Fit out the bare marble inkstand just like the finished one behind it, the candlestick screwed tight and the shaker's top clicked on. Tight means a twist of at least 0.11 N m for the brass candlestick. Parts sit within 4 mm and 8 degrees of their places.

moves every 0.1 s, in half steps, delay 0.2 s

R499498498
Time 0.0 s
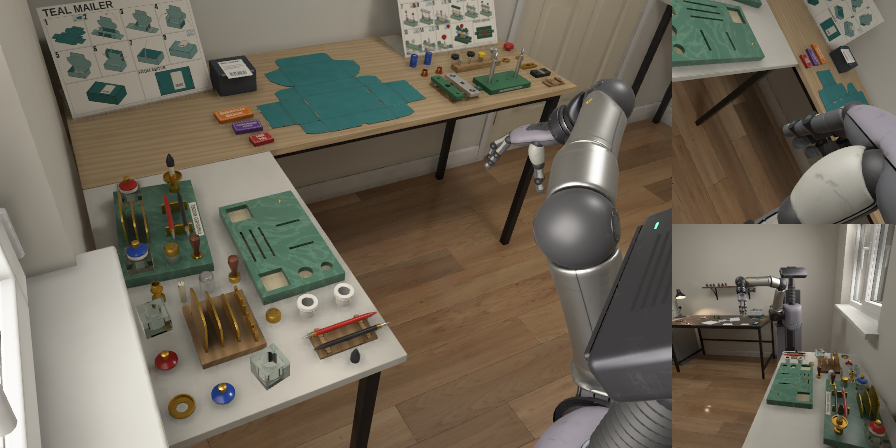C540 R587639451499600499427500568080t513490603i518589604m503590605r489590602e575600371

hold
Ri501500500r500491501
Rm501500500r500464495
Ri502500500m502500500r502447472
Rr502458456
Rr502482464
Rr501497483
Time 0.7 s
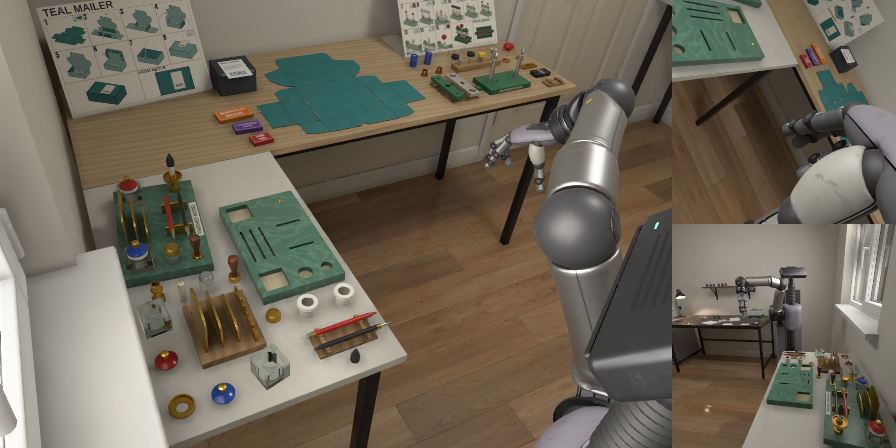C540 R587639451499600499427500568080t513490603i520589604m505590605r491536576e575600371

Rr500499494
Rr500500496
R499496498
R499486498e500486500
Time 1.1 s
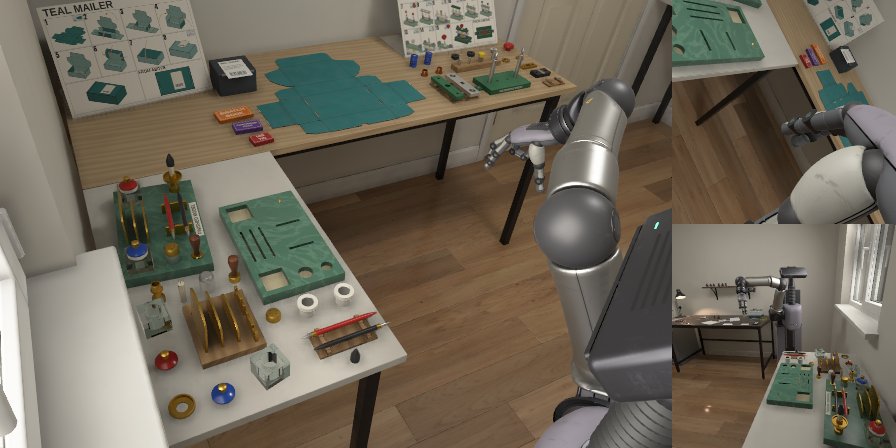C540 R587639451499600499427500568080t513489603i520589604m505590605r492533558e575600371

R499472498r500500499e500472500
R497456497e499458498
R497444497e500452500
R497438497e502448499
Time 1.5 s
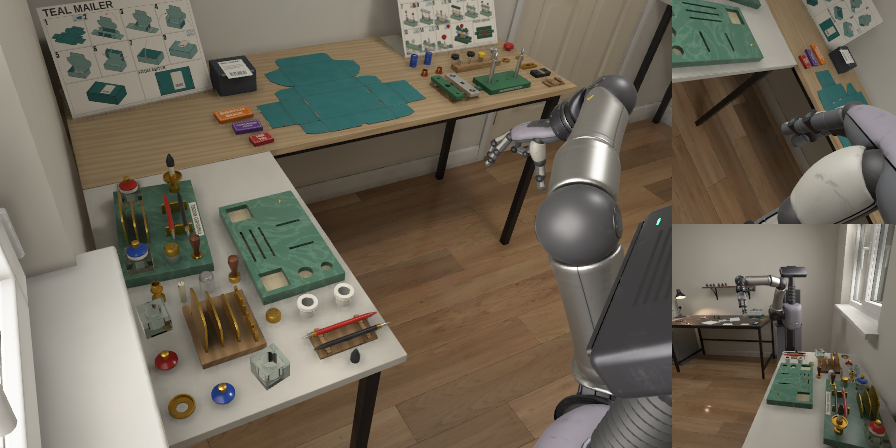C540 R587635451499600499427500568080t513489603i520589604m505590605r491534556e575596371

R499438498e502448499
R499444498e500450500
R499448498e500450500
R499450498e500450500
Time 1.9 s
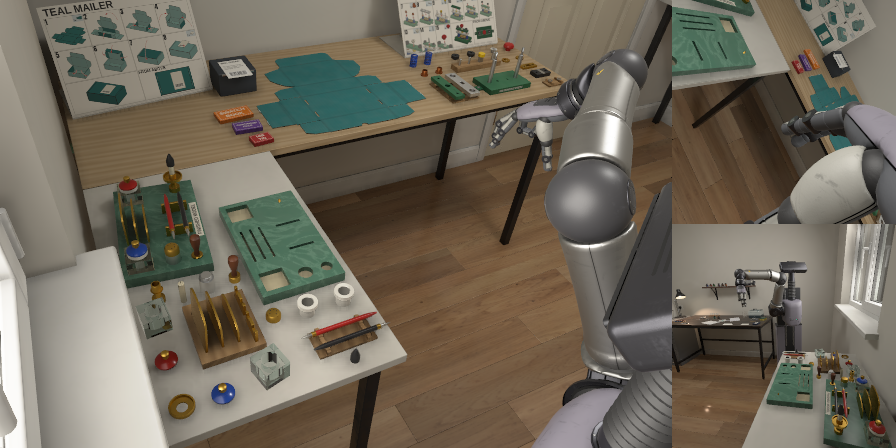C540 R587625451499600499427500568080t513489603i520589604m505590605r491534556e575587371

R499450498e500450500
R499450498e500450500
R499450498e500450500
R499450496e500450500
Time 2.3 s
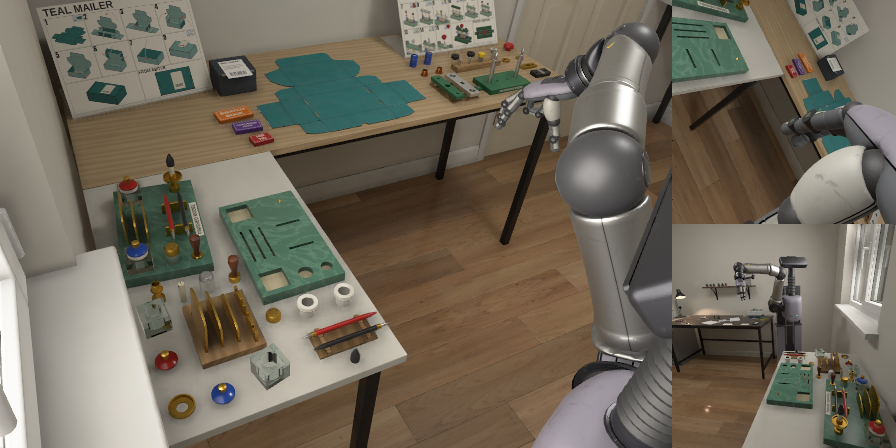C540 R587615451499600499427500568080t513489603i520589604m505590605r491534556e575578371

R499448496e500450500
R499450496e500450500
R499452498e498450501
R497460499e498450501
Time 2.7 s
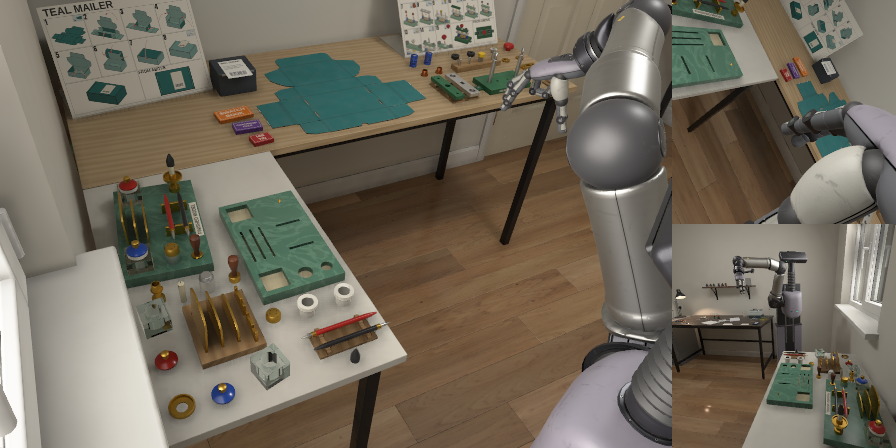C540 R587607451499600499427500568080t513489603i520589604m505590605r491534556e575569371

R497472499e498462501
hold
hold
hold
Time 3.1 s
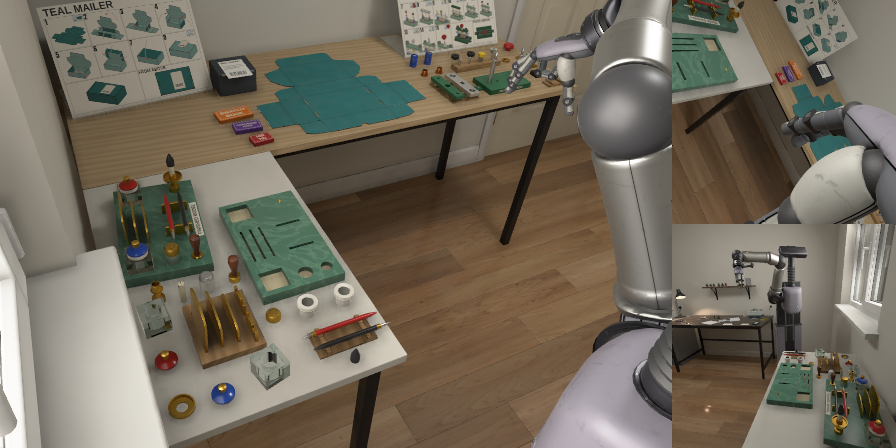C540 R587600451499600499427500568080t513489603i520589604m505590605r491534556e575562371

hold
hold
B500498502
B499495507
B499490514
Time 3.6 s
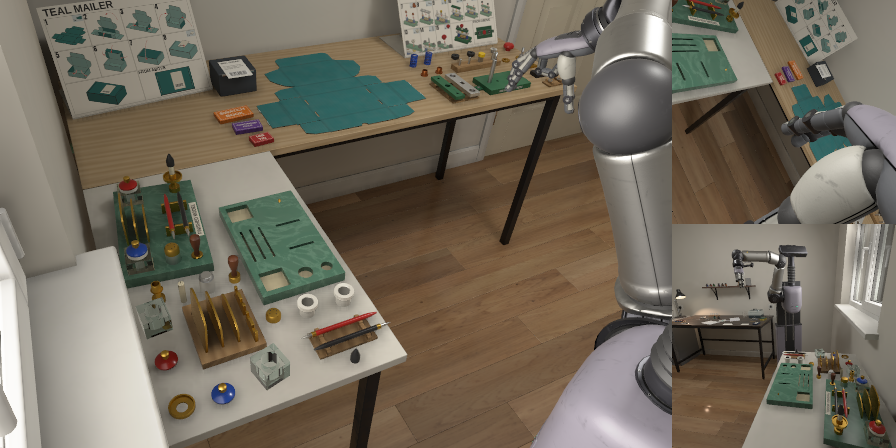C540 R587600451499600499427500568080t513489603i520589604m505590605r491534556e575562371

R502498499 B499485521
B498480528
B498476535
B498472541
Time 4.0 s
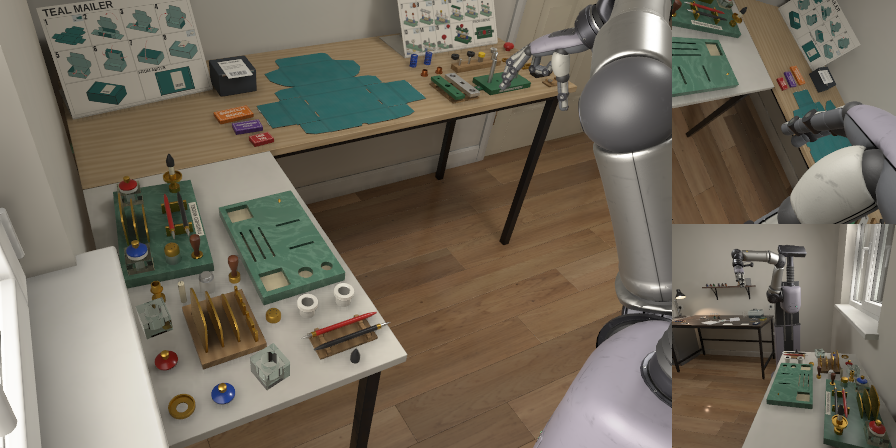C540 R583600454499600499423500564080t513489603i520589604m505590605r491534556e576562374

B498468546
B497464551
B497460557
B497456562
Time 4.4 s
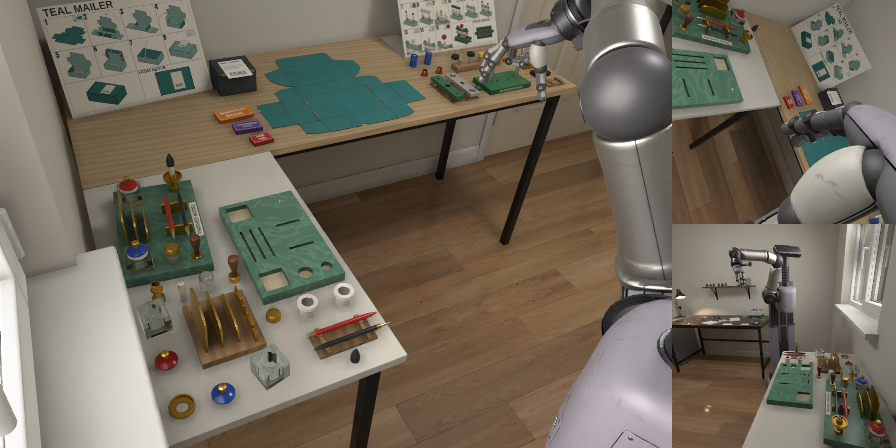C540 R575600460500600499416500554080t513489603i520589604m505590605r491534556e578562381

B497453566
B497451570
B498449573
B498446576
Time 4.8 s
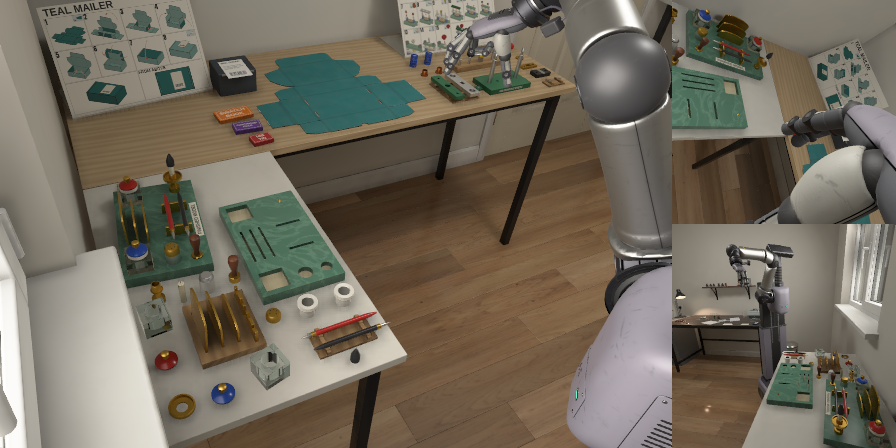C540 R559600469500600499406500534080t513489603i520589604m505590605r491534556e579562391

B498444579
B497443581
B497443583
B498442584
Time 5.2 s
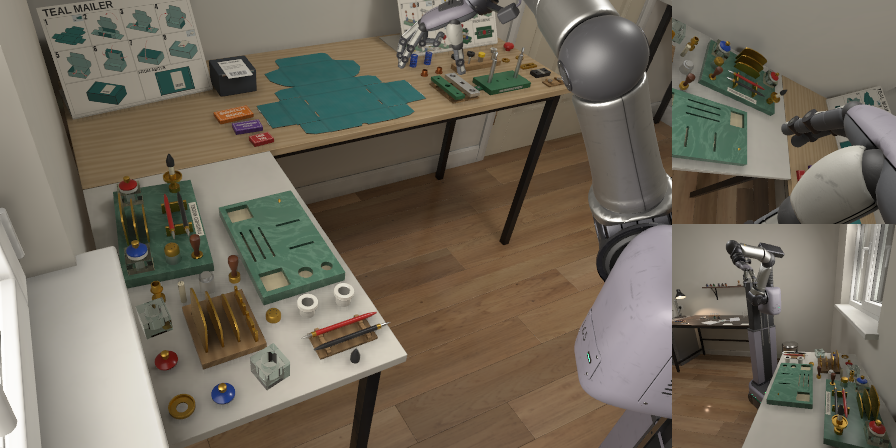C540 R541600474500600499401500514080t513489603i520589604m505590605r491534556e577562403

B498441584
B498441583
B498442582
B498443581
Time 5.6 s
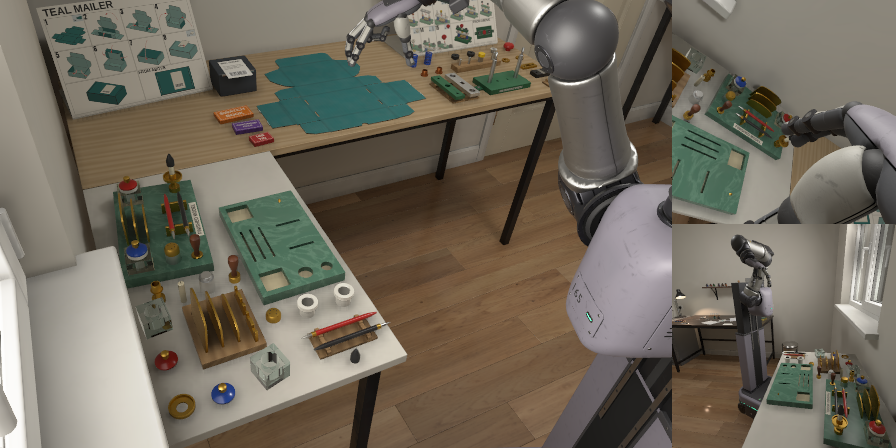C540 R519600475500600499401500488080t513489603i520589604m505590605r491534556e572562416

B497445579
B497447577
B497448574
B497450570
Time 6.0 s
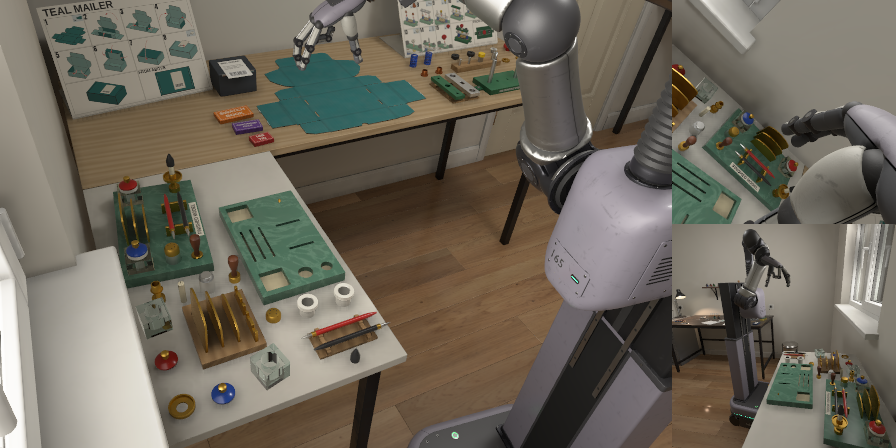C540 R499600471500600499407500464080t513489603i520589604m505590605r491534556e565562425

B498453566
B498457562
B498460558
B497464552
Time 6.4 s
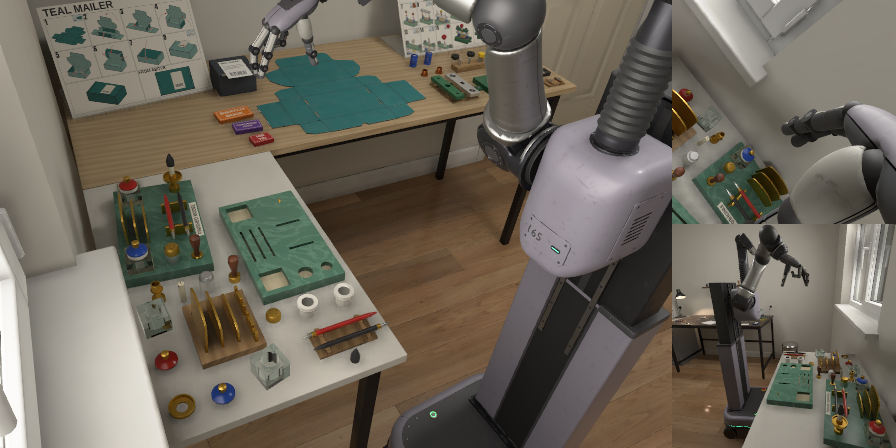C540 R482600463500600499416500445080t513489603i520589604m505590605r491534556e556562433

B497468546
B498472541
B498476535
B498480528
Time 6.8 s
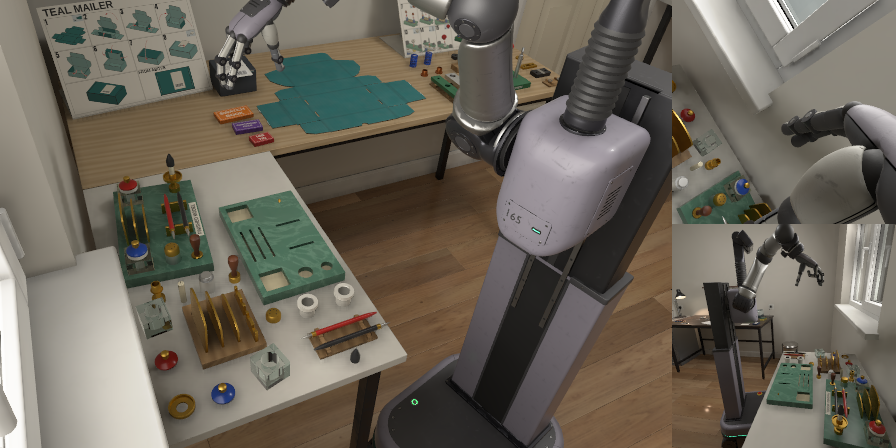C540 R472600455501600499426500433080t513489603i520589604m505590605r491534556e550562436

B498485521
B499489515
B500494508
hold
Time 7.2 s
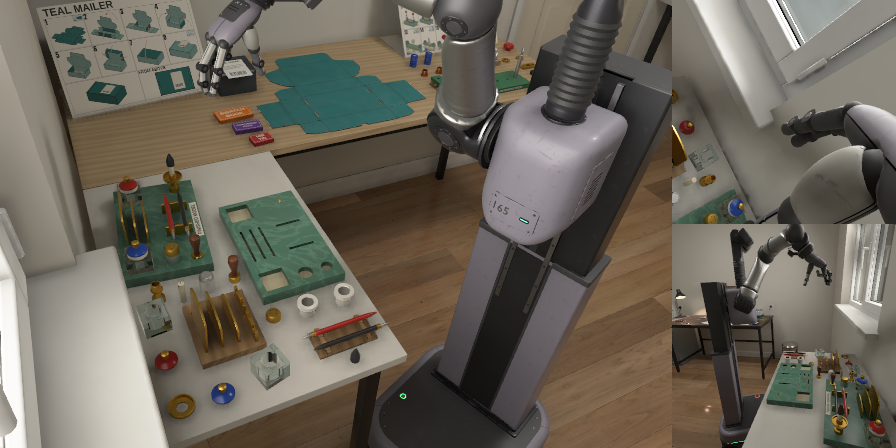C540 R467600450501600499431500427080t513489603i520589604m505590605r491534556e547562438

hold
hold
hold
hold
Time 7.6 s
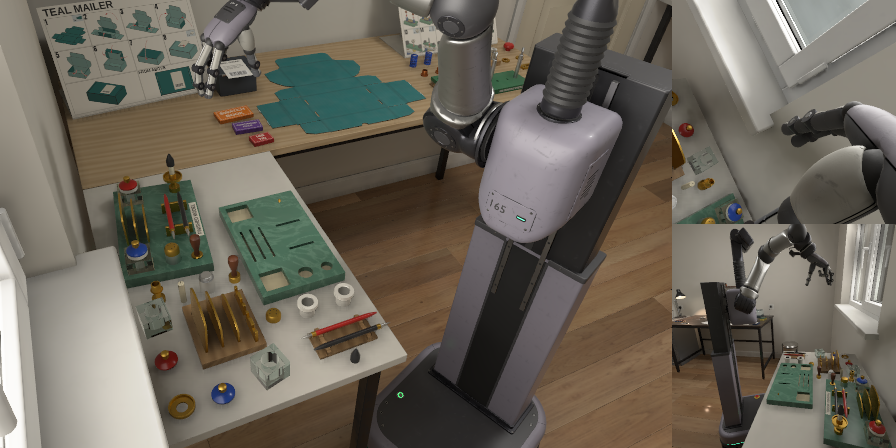C540 R466600449501600499432500427080t513489603i520589604m505590605r491534556e546562438

hold
hold
R507504487500486500500t500503501i500495501m500497500
R511514474500474500500t500511501i500492501m500488500
